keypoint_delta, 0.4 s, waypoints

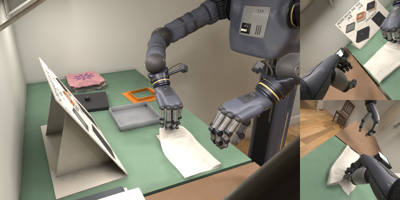R 72 432 772, 3 100 -7, 37 -8 -93, 0, tips 16 38 126, 24 50 125, 5 48 126, -13 47 122, -28 49 110. L 183 352 554, -17 99 -3, 97 17 19, 35, tips 15 -22 124, 21 -72 126, 4 -72 125, -13 -73 122, -28 -74 109. Camera 483, -1 40 92, 100 2 0

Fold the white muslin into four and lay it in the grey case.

R497533507500500500504498492t501525490i496488495m500493496r500501500l500500500 L500500500495499499504501501t500500500i500500500l500500500
